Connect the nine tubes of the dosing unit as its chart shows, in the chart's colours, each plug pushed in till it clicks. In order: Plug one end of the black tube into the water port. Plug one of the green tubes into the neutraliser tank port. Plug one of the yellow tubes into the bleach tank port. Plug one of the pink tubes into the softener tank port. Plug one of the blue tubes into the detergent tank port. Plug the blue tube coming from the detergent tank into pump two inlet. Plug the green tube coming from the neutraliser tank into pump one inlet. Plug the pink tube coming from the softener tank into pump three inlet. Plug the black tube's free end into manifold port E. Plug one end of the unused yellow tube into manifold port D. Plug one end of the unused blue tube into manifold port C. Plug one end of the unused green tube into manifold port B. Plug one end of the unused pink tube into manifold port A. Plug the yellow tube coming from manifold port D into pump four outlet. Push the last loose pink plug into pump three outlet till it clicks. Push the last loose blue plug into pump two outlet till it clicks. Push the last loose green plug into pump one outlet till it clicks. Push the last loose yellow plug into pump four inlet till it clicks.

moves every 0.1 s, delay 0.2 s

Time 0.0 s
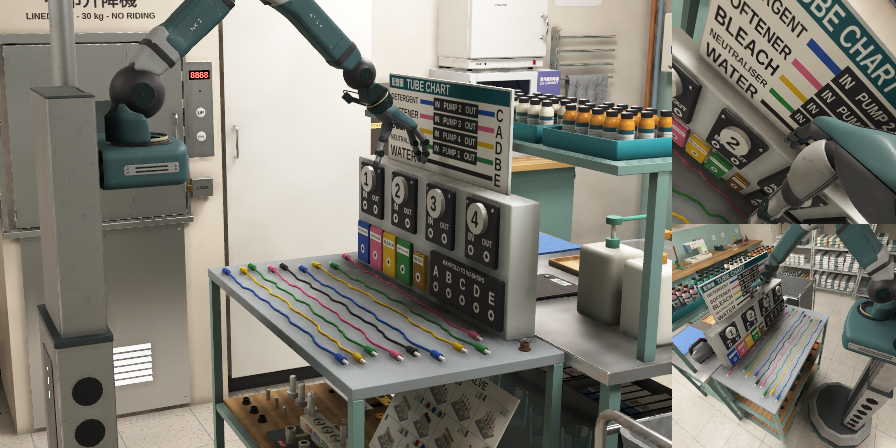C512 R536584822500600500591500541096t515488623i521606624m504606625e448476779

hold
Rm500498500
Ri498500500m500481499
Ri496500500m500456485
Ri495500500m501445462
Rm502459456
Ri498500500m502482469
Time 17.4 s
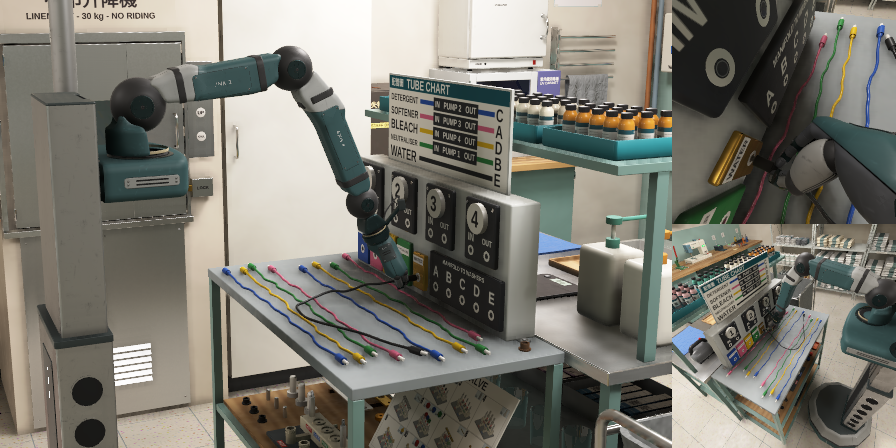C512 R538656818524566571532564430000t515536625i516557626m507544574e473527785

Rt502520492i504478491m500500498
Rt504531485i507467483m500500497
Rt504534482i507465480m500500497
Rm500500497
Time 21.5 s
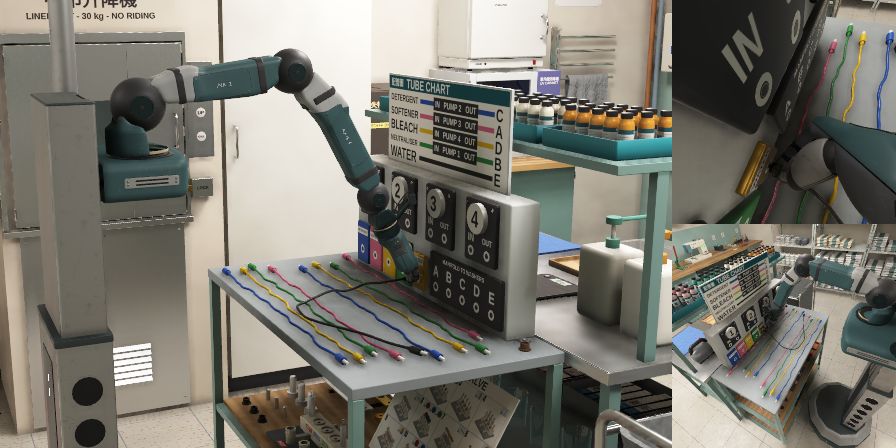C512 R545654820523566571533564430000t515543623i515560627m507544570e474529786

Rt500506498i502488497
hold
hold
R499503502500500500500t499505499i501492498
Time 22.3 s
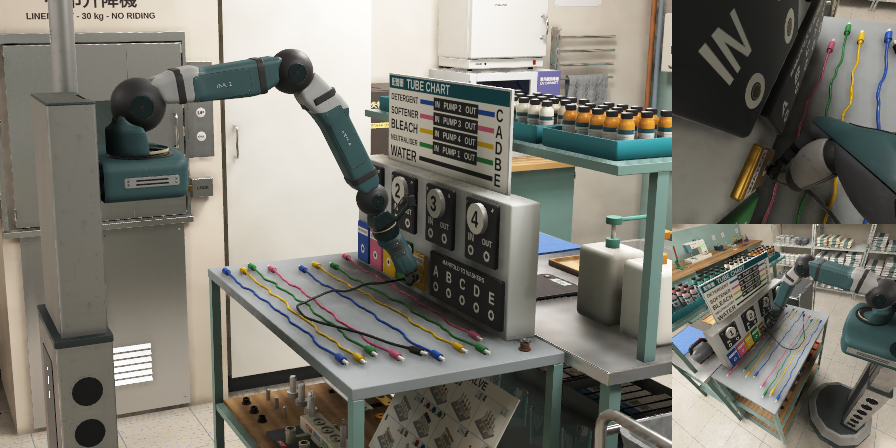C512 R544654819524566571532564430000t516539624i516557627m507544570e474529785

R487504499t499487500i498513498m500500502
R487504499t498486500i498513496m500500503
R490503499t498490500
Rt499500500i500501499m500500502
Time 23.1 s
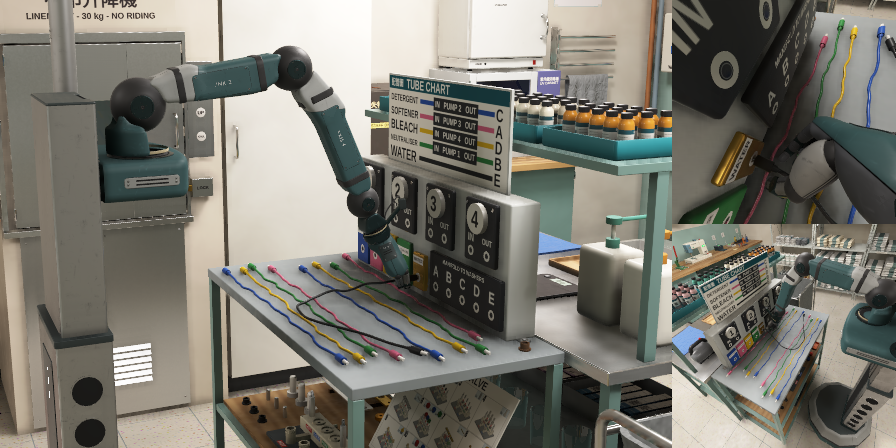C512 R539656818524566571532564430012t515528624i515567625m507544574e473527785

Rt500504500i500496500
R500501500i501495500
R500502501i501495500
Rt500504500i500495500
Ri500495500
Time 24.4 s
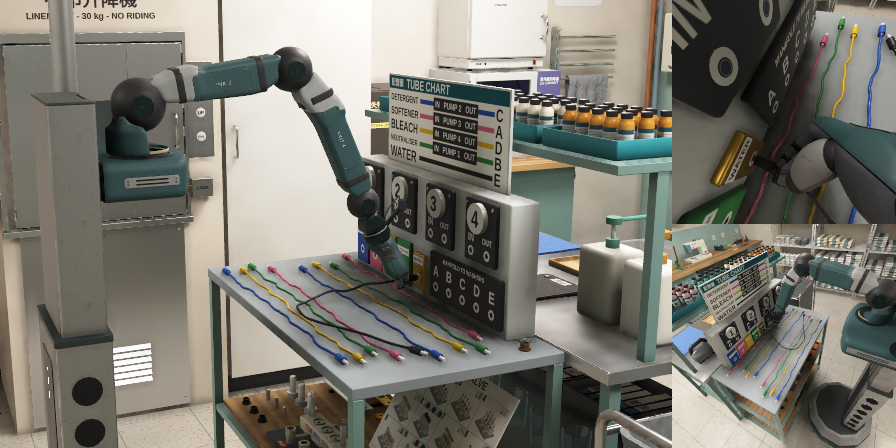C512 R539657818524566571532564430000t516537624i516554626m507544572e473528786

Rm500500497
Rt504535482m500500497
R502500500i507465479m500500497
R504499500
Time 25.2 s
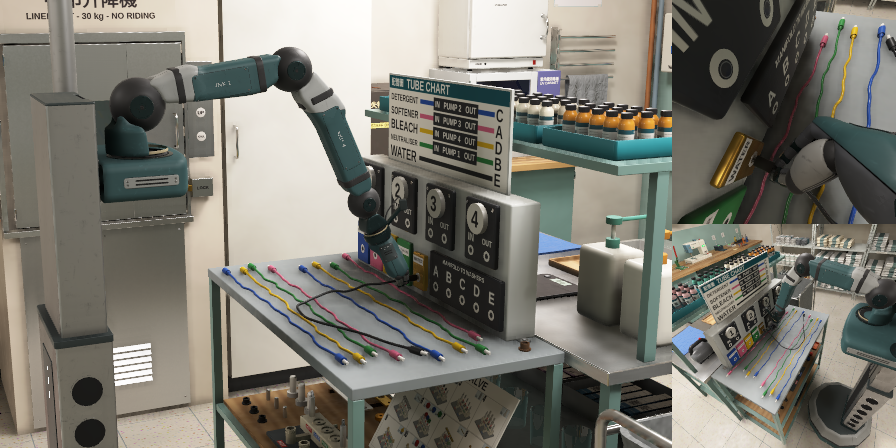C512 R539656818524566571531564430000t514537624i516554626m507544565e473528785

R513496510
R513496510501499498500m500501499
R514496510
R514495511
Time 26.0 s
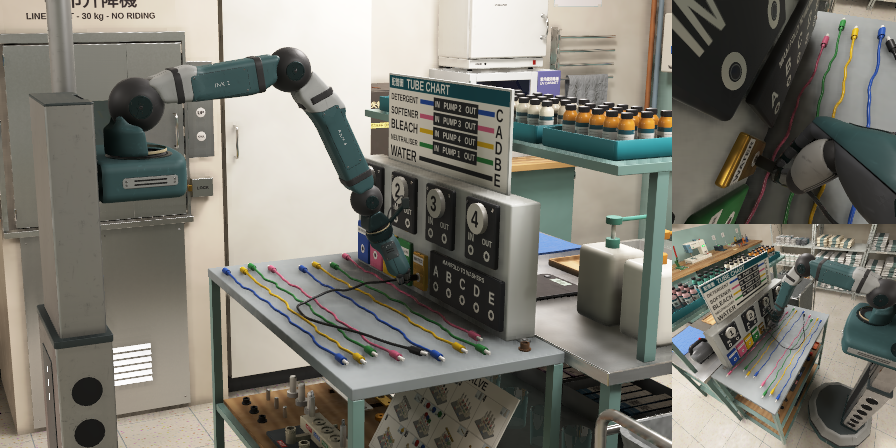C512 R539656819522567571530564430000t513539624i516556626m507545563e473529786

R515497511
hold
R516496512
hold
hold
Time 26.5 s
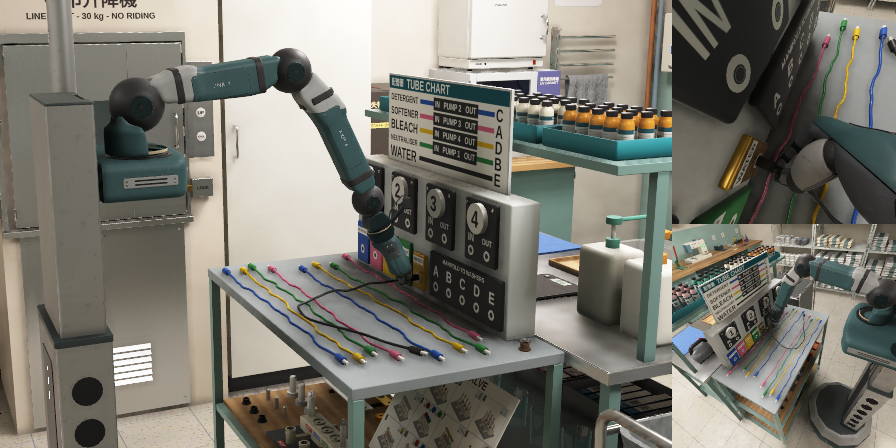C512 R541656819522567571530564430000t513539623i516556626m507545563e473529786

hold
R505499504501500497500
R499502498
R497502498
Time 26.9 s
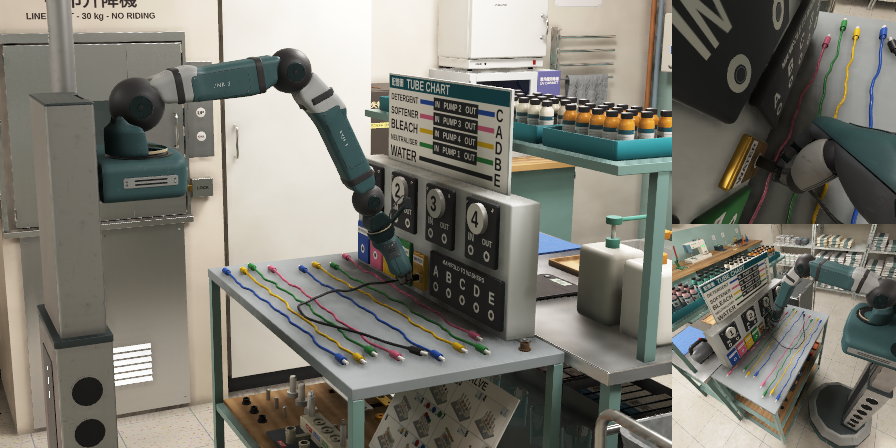C512 R540656819524566571531564430000t513539623i516556626m507545563e473529786

R498501499500500500500
hold
R499501500500500500500
hold
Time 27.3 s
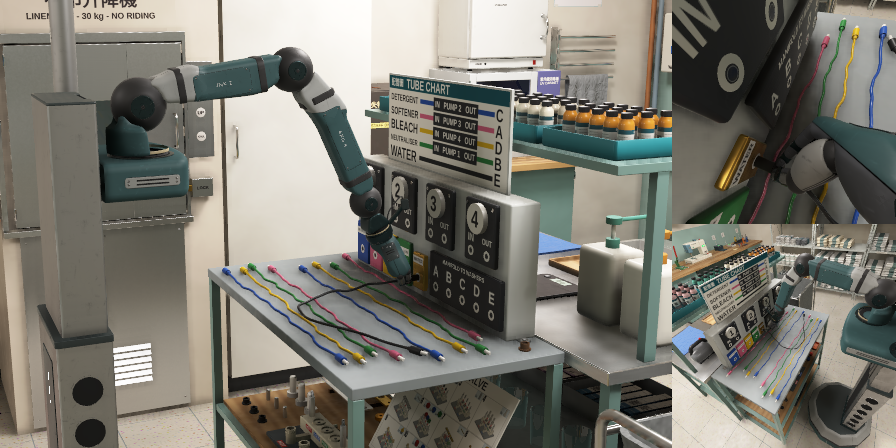C512 R540656818524566571531564430000t514539624i516555626m507545563e473528785

Rt504524489i505473486m500500502
R499499499t502505497i501493496m500499504
R498493494500501500500t501492500i499508499m499499509
R496486488500502500500t501490501i499511500m499499506
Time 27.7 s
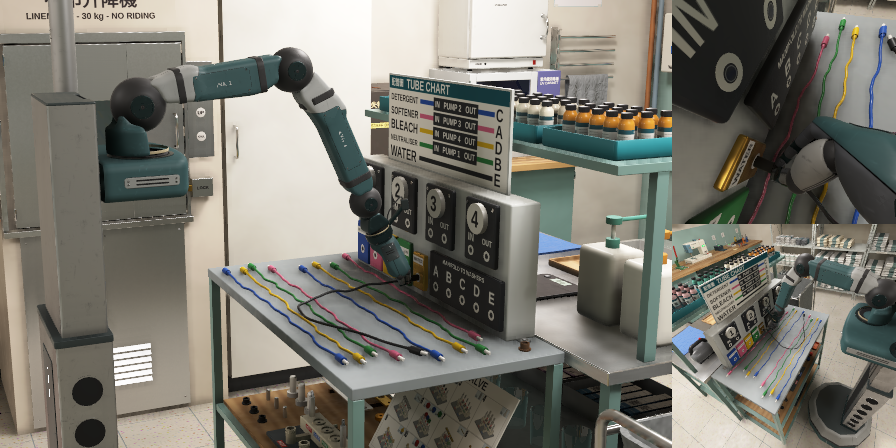C512 R540656818524566571531564430000t514537624i516555626m507545565e473528785

R489480484t500490501i498512500m500500503
R481479486500500499500t500495501i499506501m500500502
R471479497498493497500i500501500m500500502
R464481512496485494500m500500502
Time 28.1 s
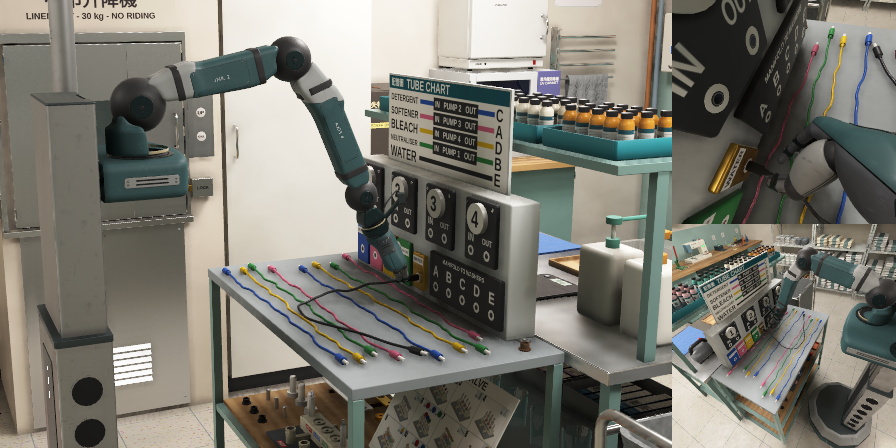C512 R534648812526566571531563429012t515528625i515566625m506544571e472519783

R467487531494476490500m500500502
R475495547493469487500m500500502
R480499555492466486500
R480500556492467485500
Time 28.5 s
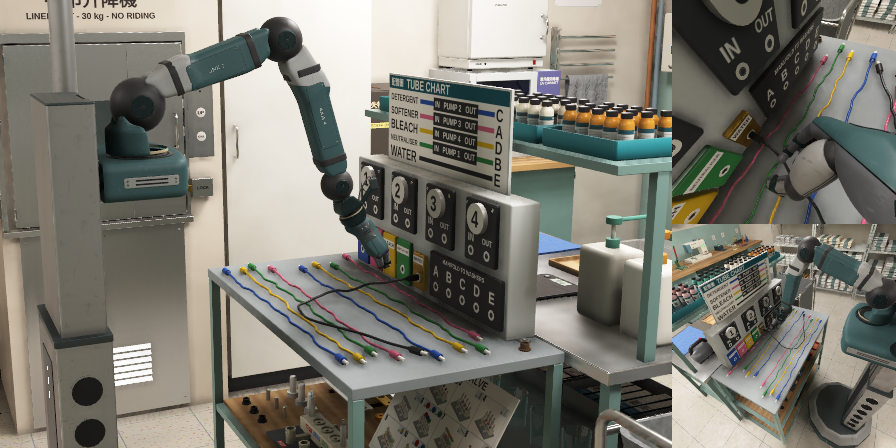C512 R522644823512569572560553439012t515528625i516566625m506543573e467512788

R478499556492467484500
R477499557492467483500
R478500558492468482500
R478503559492469482500
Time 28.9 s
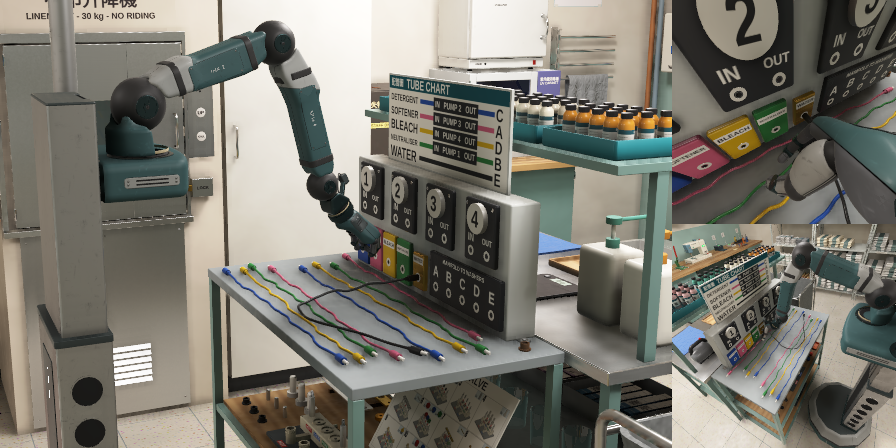C512 R513644845495576564591529472012t515528625i516566625m506543574e462515800

R478508555494473484500
R480513550496478487500
R482519542497484491500
R485523535498488494500
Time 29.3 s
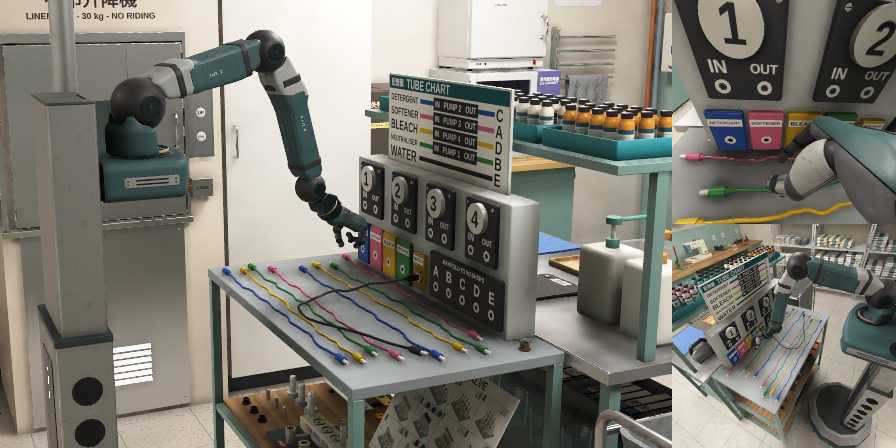C512 R504647867491584554599506508012t515528625i516566625m506543574e456522811

R489521526500493497500
R493516517501497499500
R496508508
R499503502500500500500
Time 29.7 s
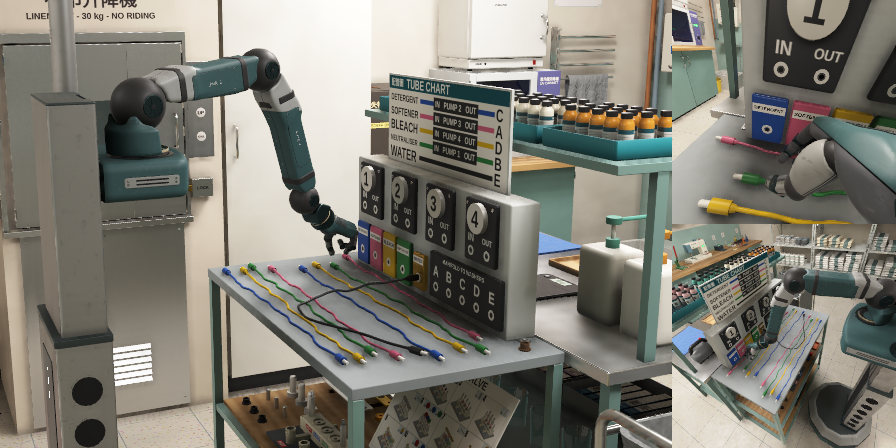C512 R499656879489585551598500521012t515528625i516566625m506543574e453532817

hold
hold
R499507504500500500500
R498514508501499500500
R497519511
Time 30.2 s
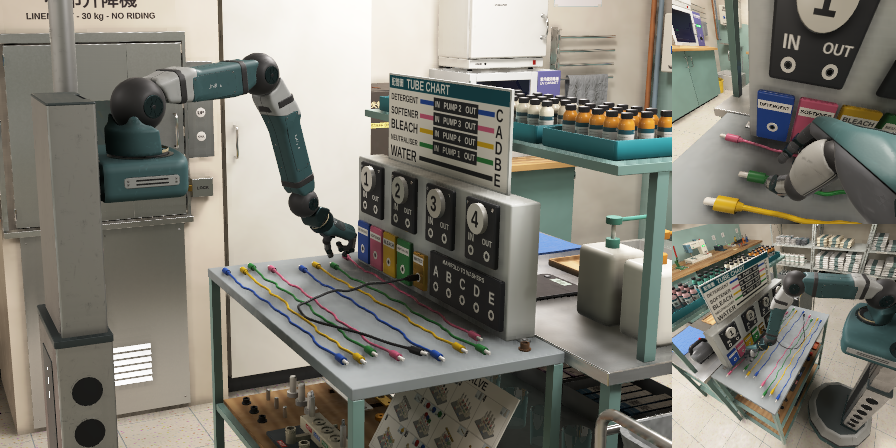C512 R499657879489585551598500521012t515528625i516566625m506543574e453534818

R497519511501499500500
R497515509
R499510506
R499507504
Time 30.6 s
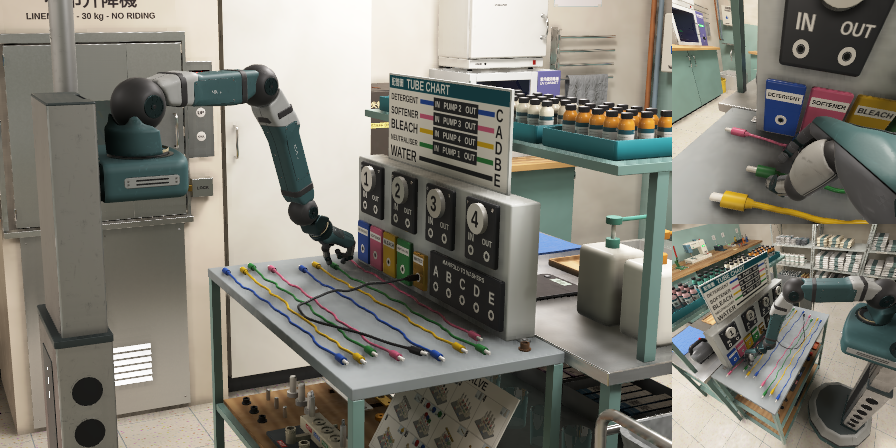C512 R497664884488585552597500522012t515528625i516566625m506543574e452542819

R499506503500500500500
hold
R500504501
hold
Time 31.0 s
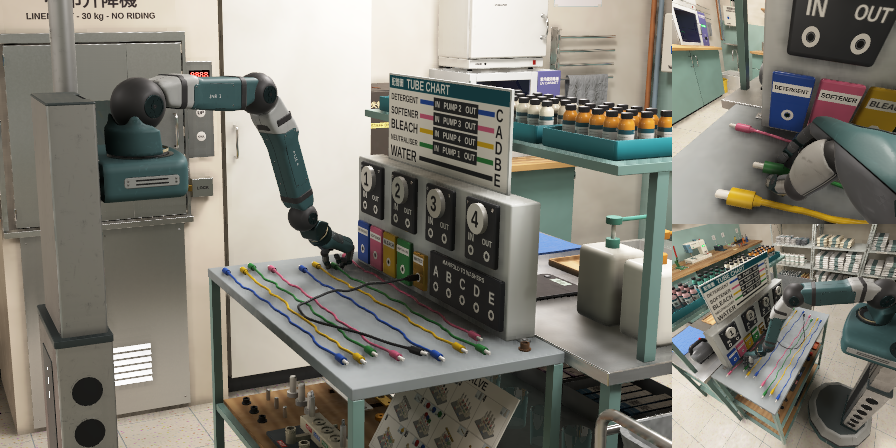C512 R497666885487584552597500523011t516529624i516566625m506543574e451545820

Rt498499500
Rt498505500i500496500
hold
Ri500496500
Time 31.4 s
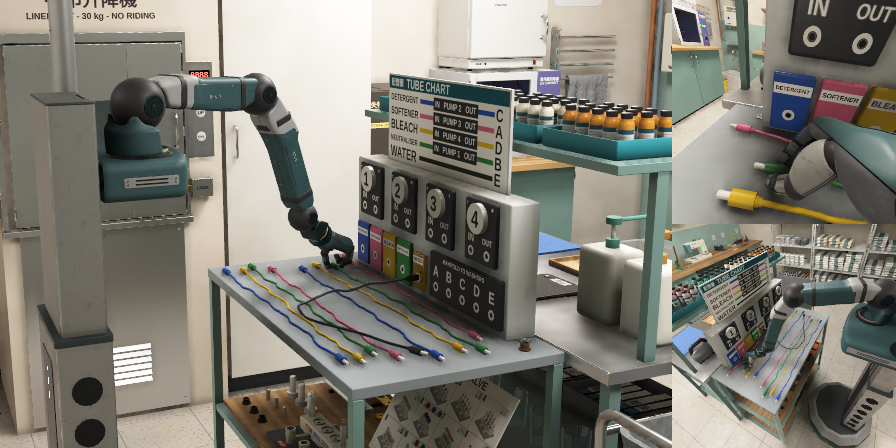C512 R497666886487584552597500523010t516529625i516565625m506543574e451545820

Rt498506499i500496500
Rt498506499i500496500
Rt499502499i500499500
Rt499512496i501490496m500500499
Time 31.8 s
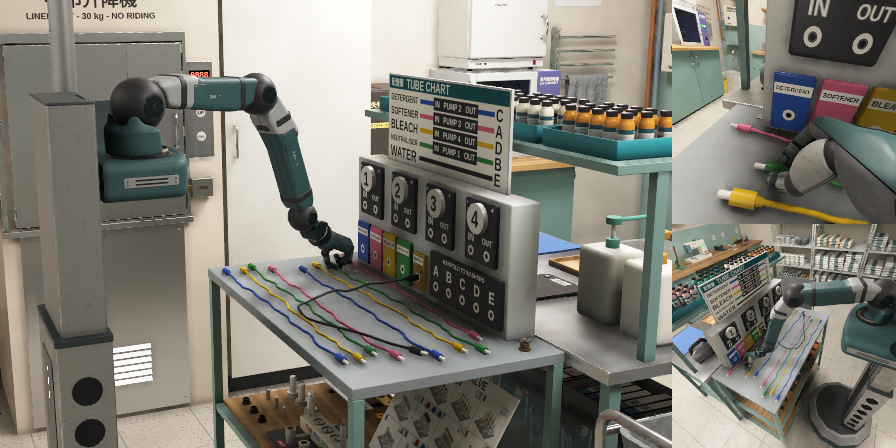C512 R497666886487584553597500523005t517532625i516561626m506543574e451545820

Rt500522492i503480492m500500497
Rt502528488i505474488
Rm500500497
R499502499m500500497
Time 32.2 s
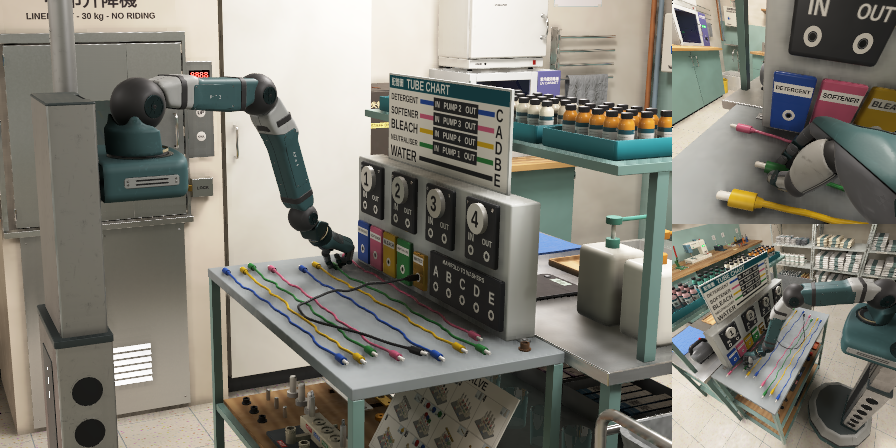C512 R497666886488584553597500523002t517534624i516559625m506544572e451545820

R499501499m500500497
R500500499t501526489m500500497
R500498499500500500500
R500497499t501523490i505477490m500500497
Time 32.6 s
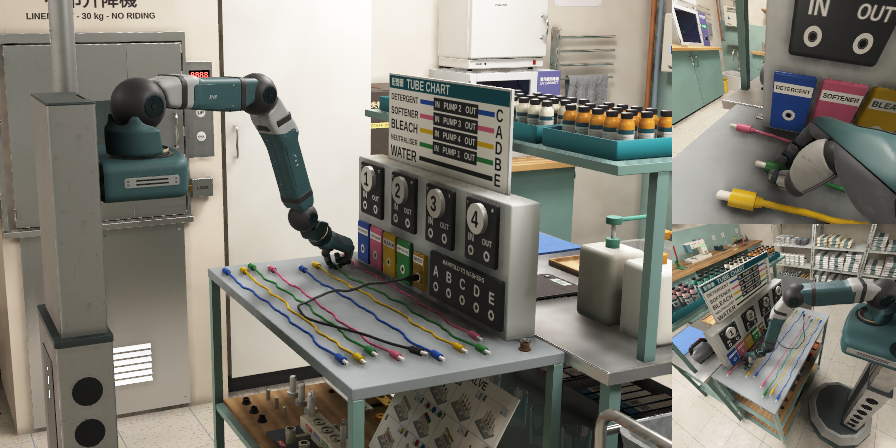C512 R497666886487584552597500523002t517535624i516559625m506544568e451545820

R500495500t500516494i503484494m500500497
R500495500t499511496i502489496m500500497
Rm500500497
Rm500501498
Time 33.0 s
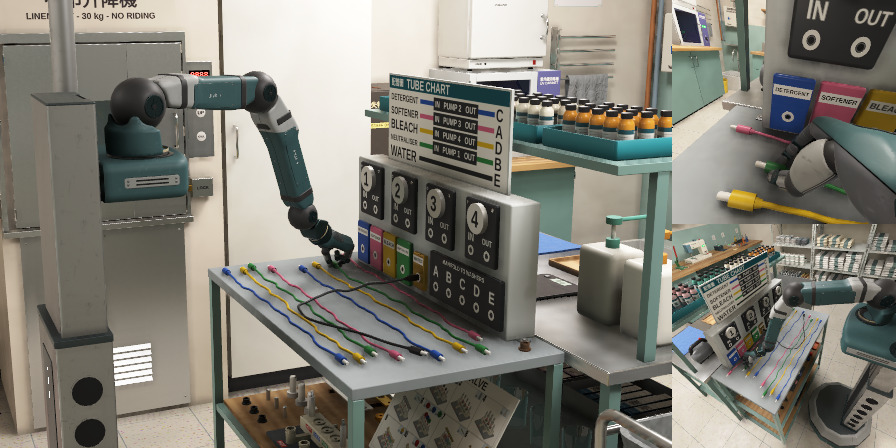C512 R497665886488584552597500523002t517534624i516559625m507544565e451543820

Rm500501498
hold
R500498500
R499490500
R498480501
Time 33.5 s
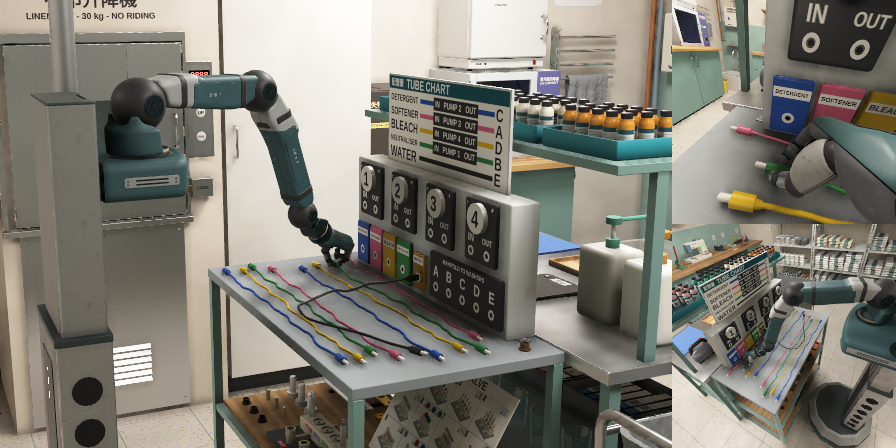C512 R497664886487584552597500523003t516534624i516560625m507545562e451543820

R497468503500499500500
R496460504
R495456503500500501500t501513496i502487495
R495456500500501503500t501512497i502488496
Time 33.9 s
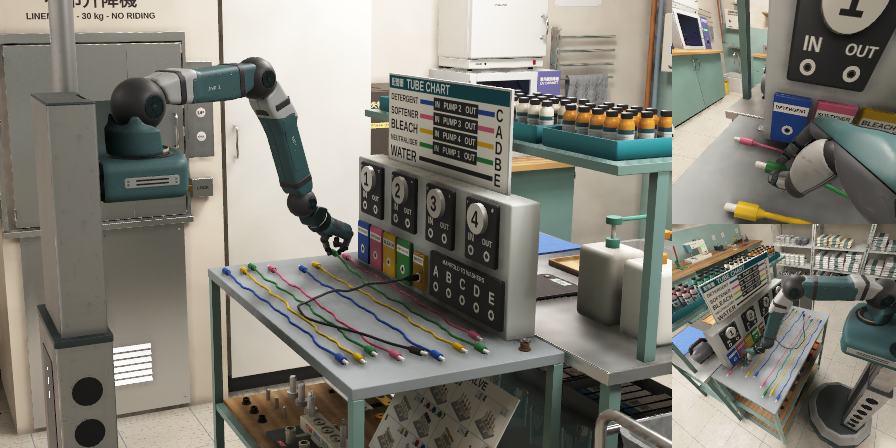C512 R496652887487584553597500524003t516534624i516560625m507545562e450531819

R497456493501505506500t501515495i502486495
R499457484502510510500t501518494i503483494
R501463472503518516500t502521492i504480492
R502469461504524521500t502523491i504478491
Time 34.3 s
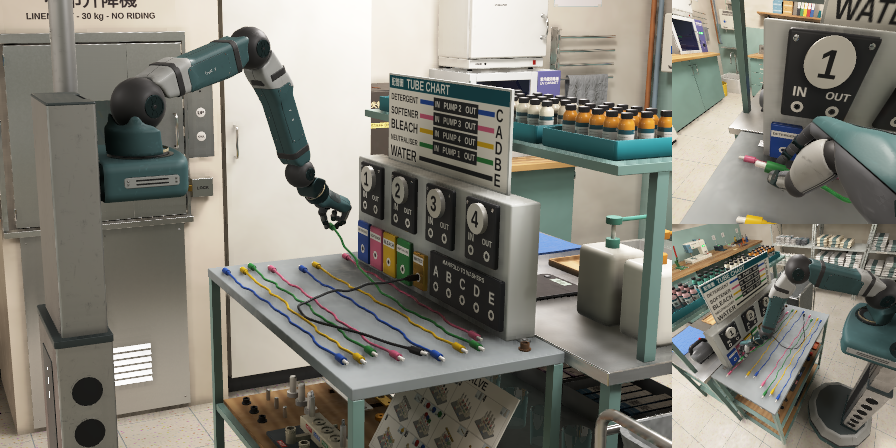C512 R495634884485582555598508516003t516534624i516560625m507545562e447513815

R503475455504528523500t502525490i504475489
R503478454503530522500t503526489i503474488
R504480454503531522500
R504481454503532520500
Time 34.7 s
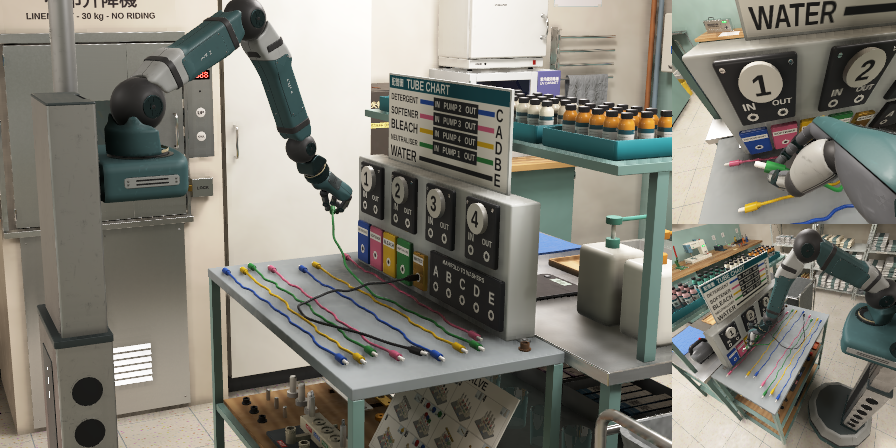C512 R496622867484574566591537481002t516535624i516559625m507545562e446498806

R504481454503532519500
R503482454502532519500
R506487456501532517500
R509496460501529515500
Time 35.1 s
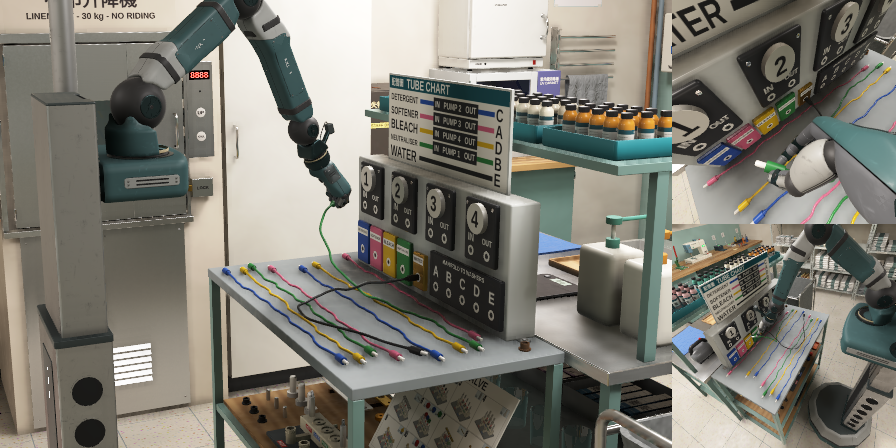C512 R498613846499567574555562444002t517535624i516559625m507545562e444487795

R515513470500523511500
R520528479500516507500
R523536487500510503500t502524490i504478490
R522539492500505501500t502520492i504481492
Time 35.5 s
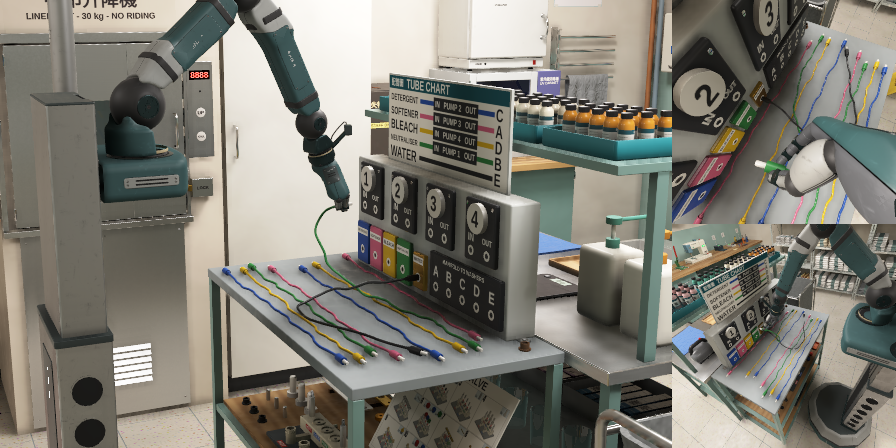C512 R503618836511568573529568433002t517535624i516559625m507545562e448488791

R521540495500503500500t502522491i503478491
R521540496500503500500t503525489i501475488
R522540495t503526489i500474487
R521539495500502500500t504526489
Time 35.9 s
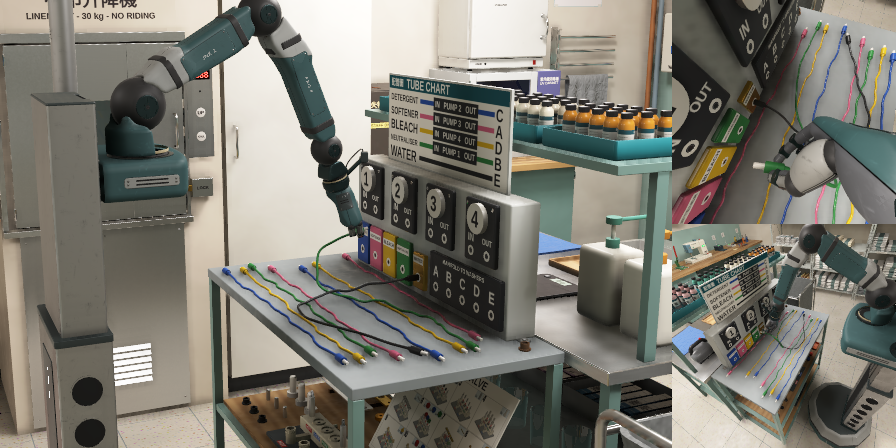C512 R512634834515568572524568431002t517535624i521559625m507545562e458502794

R521537496500502500500
R521533498500502499500i503475488
R520525501
R519517503
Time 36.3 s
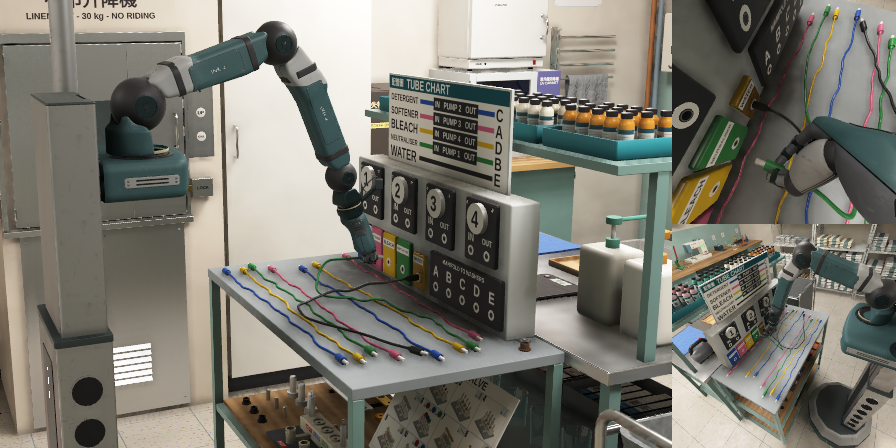C512 R521650833516568571522568430002t519535624i517559625m507545562e466518795

R517511504500501500500t500524490i502478490
R515507504t500525489i502476489
R509503503t500524490i502478490
Rt500516494i500485494
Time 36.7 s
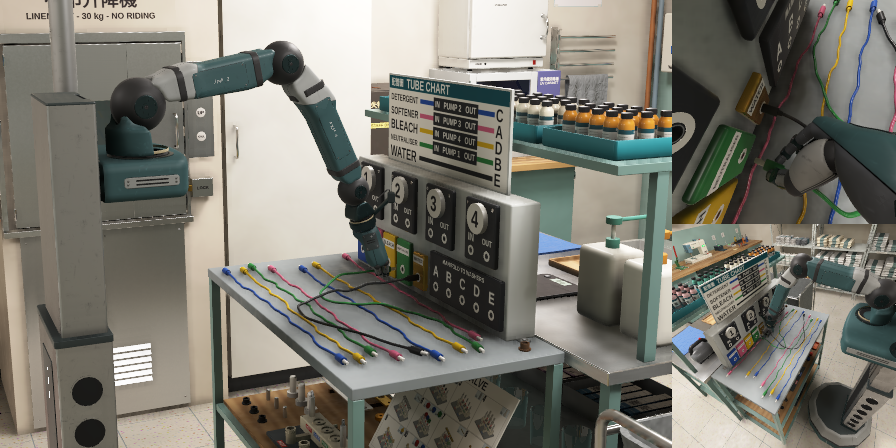C512 R529656835517568571521568430002t519535624i518559625m507545562e468527796

Rt499511496i501490496
hold
hold
hold
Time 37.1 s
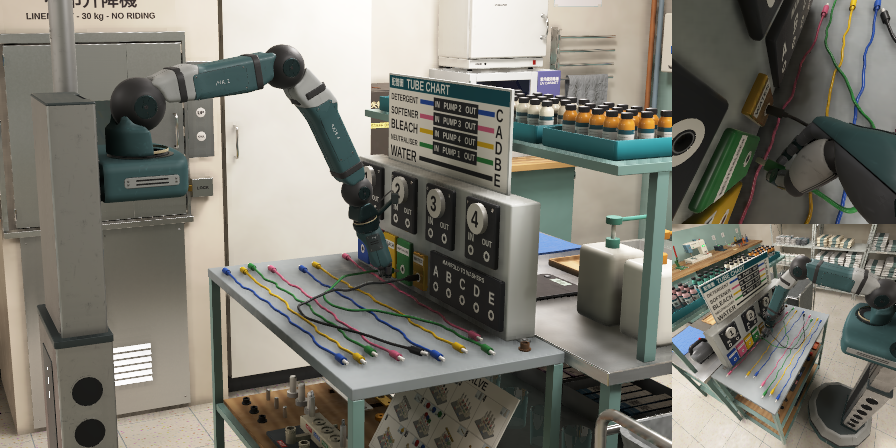C512 R529656836517568571521568430003t519534624i516560625m507545562e468527796

hold
hold
R502500501500497498500
R504500502500495497500
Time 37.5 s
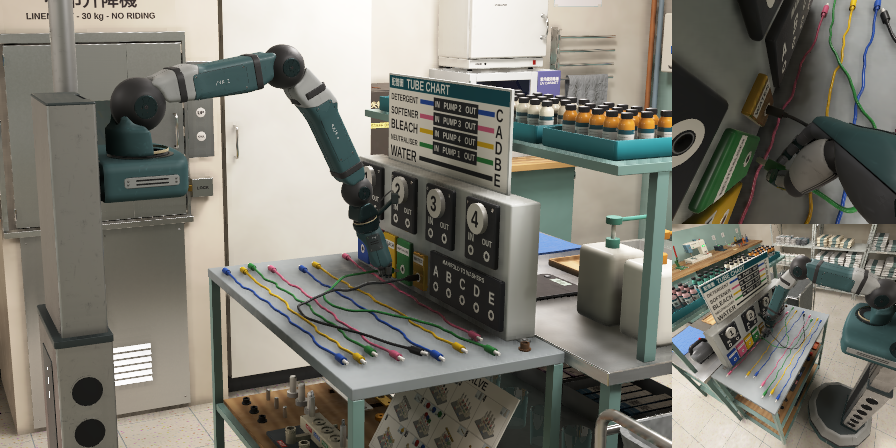C512 R529656836517568571521568430003t519535624i516560625m507545562e468527796

R504501502499495497500
R504501502499496498500t498511497i502488496
R504500502500497498500
R504500502
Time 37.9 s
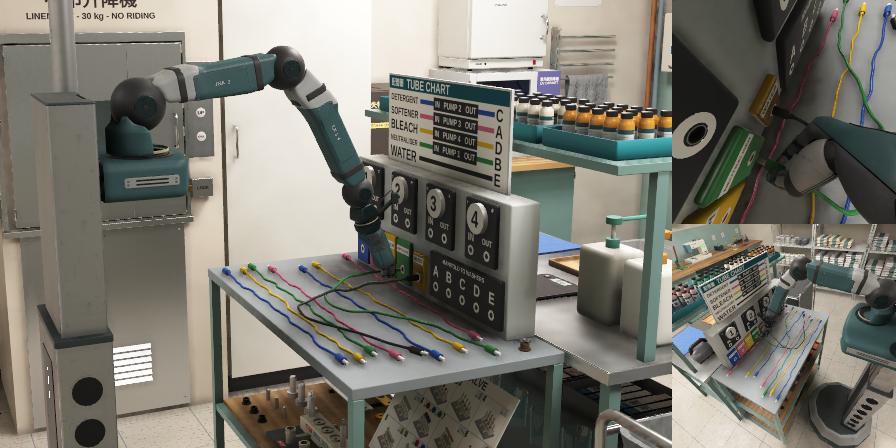C512 R531656836515568572528567431003t519534624i516560625m507545562e469528795

R503500501
R503500501
R504500501
R504500502
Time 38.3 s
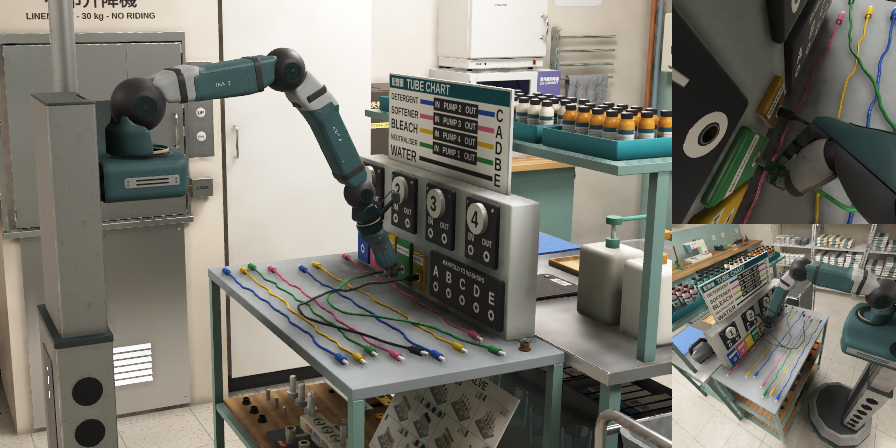C512 R532656837515568572530566431003t518534624i516559625m507545562e469529795

hold
R501499501
Rt500515495i502486495
Rt500517494i503483494
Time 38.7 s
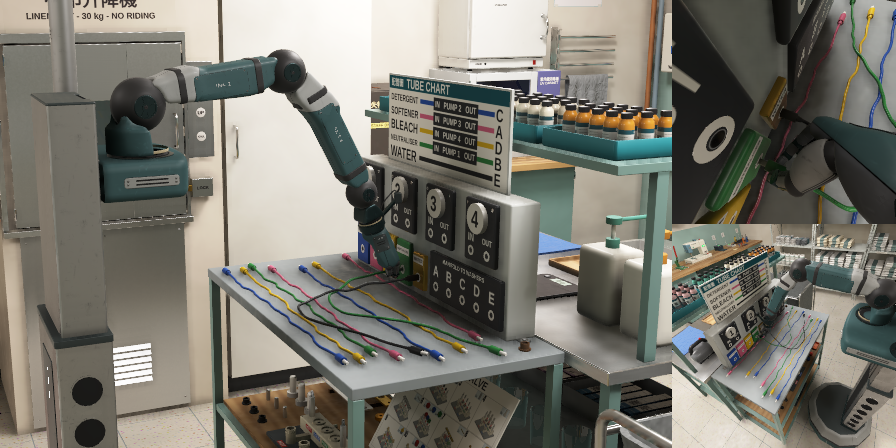C512 R533656838515568572530566431003t517534624i516560625m507545562e469530795

Rt501522491i504478491
R502500501t502525490i505475489
R502500502t502527488i505473487
R502500502501500499500t502527488
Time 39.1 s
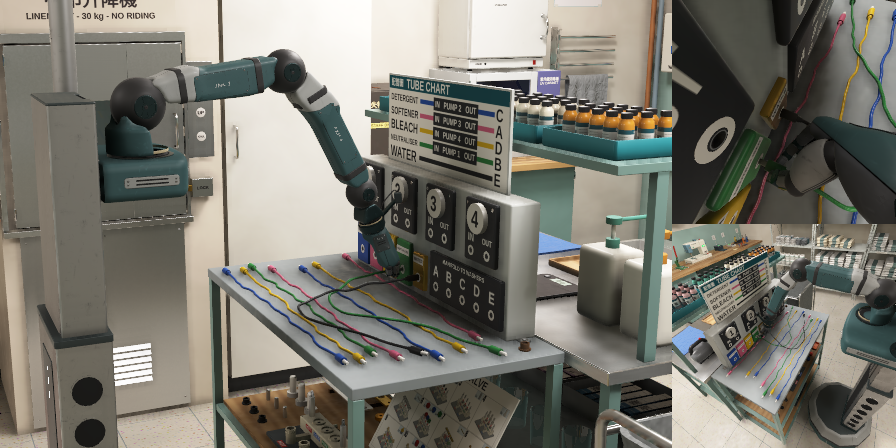C512 R533656838515568572530566431002t517535624i516559625m507545562e469530795

hold
R502499501501501499500
R503499502
R504499503501501499500
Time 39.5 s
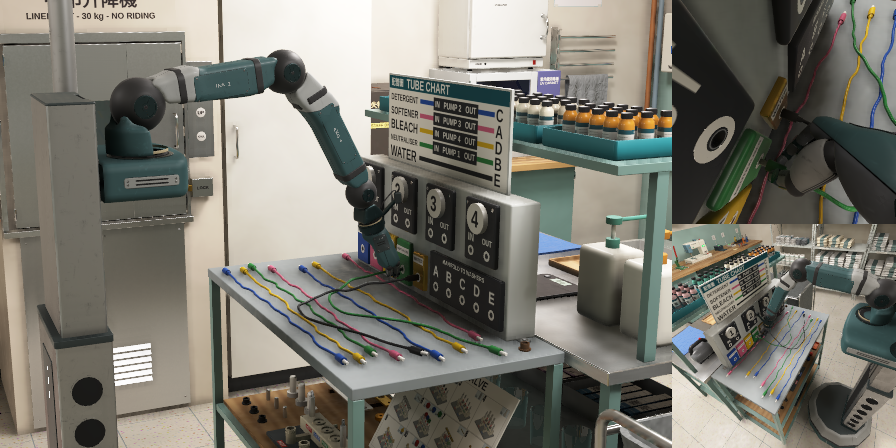C512 R533656838516567572530567432002t517536624i516559625m507545562e469530796

R505499504
R506499504
R507499504501500498500
hold
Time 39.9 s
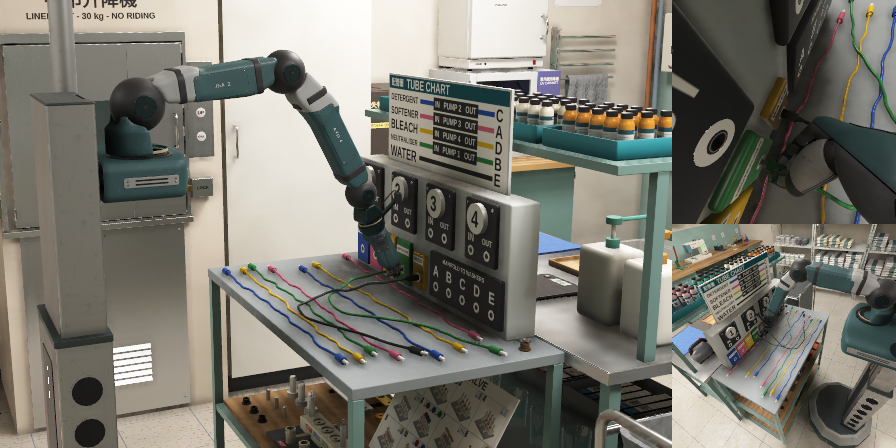C512 R534656838517567573529567432001t516536624i516560625m507545562e469530796

R505499504
hold
hold
R506499504t506526489
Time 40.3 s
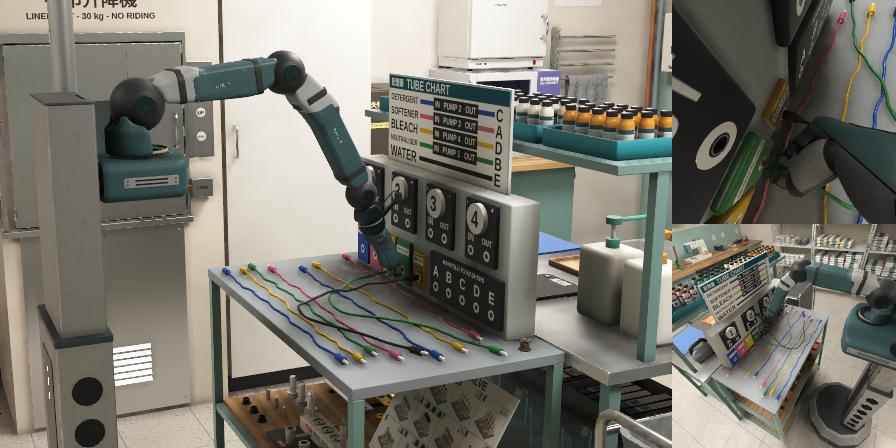C512 R534656838518566573530567432001t514536624i516560625m507545562e469531796

R507499505
R507499505
R505499505
hold
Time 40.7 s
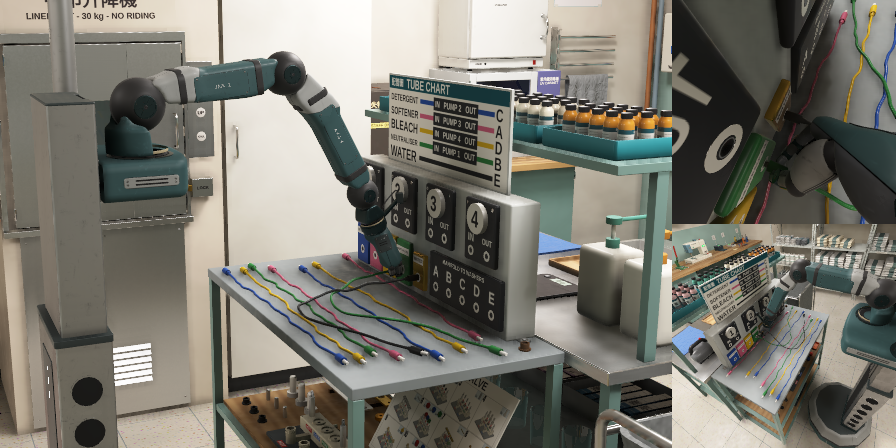C512 R535656838518566573530567432001t515536624i516559625m507545562e469531796

R505499504
hold
Rt507526489
Rt505520492i503479491
R503499502t502507498i501492498
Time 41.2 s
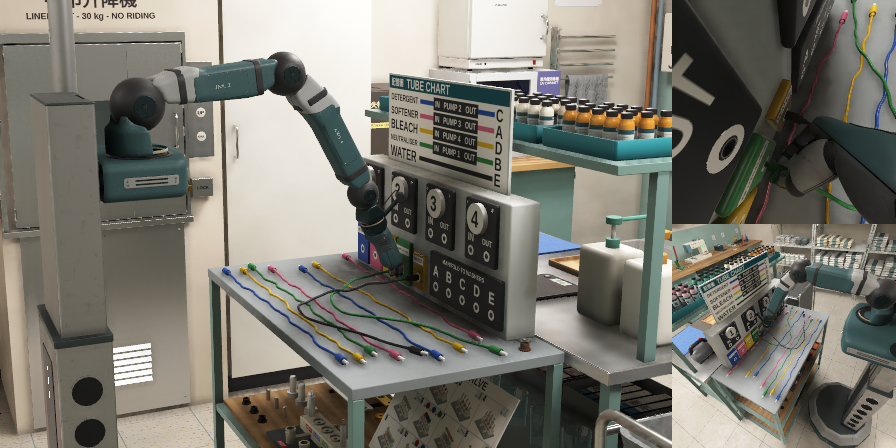C512 R535656839518566573530567432001t515536624i516560625m507545562e469531796

R500500500t500499500i501501500
R498501499t500497500i501503500
R496501498t500497500i500503500
R492501497501501499500i500502500
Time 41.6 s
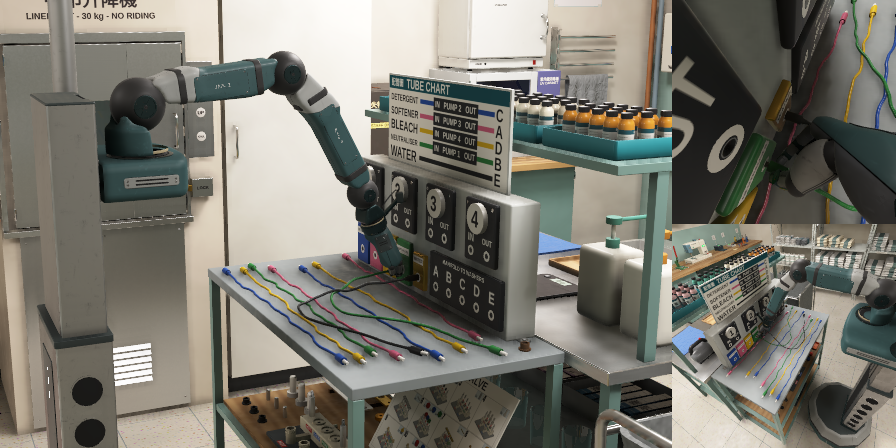C512 R535656838518566573530567432004t514534624i516561625m507545562e469531796

R489501496502502498500i499500500
R489501496503502497500t500497500m500499504
R491501497502502498500i499500500m500498507
Rt501497500i500501500m500499505
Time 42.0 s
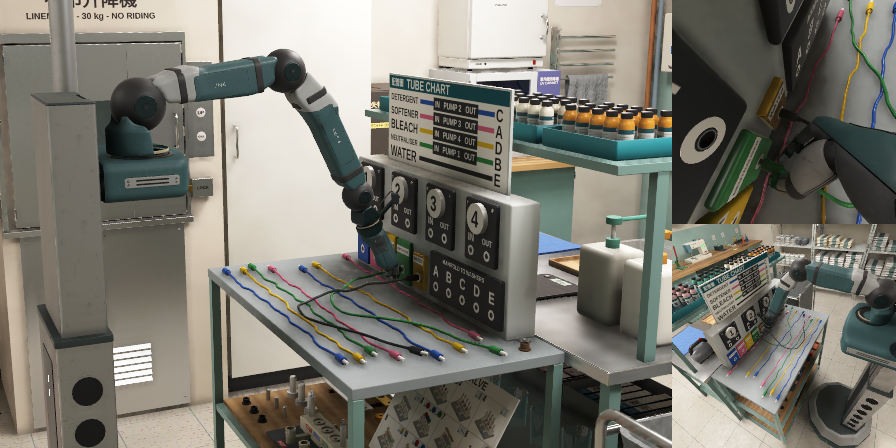C512 R531656837521563574531568433007t514532624i515563625m507545563e469529796

Rm500500503
R500500500m500500502
hold
Rt500504500i500496500m499500506
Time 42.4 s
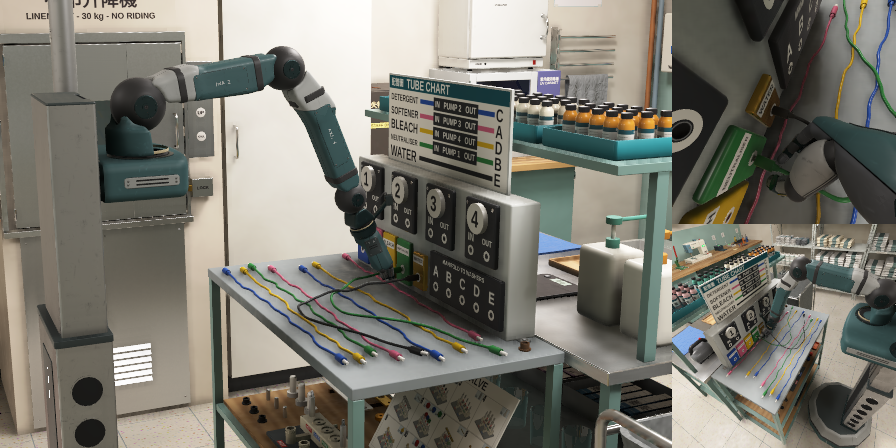C512 R530656837522563575530568434010t515529624i516565625m507543569e469528796

R500501500
R500503500i500496500
Rt500503500i500496500
Ri500496500
Rt500503500i501496500
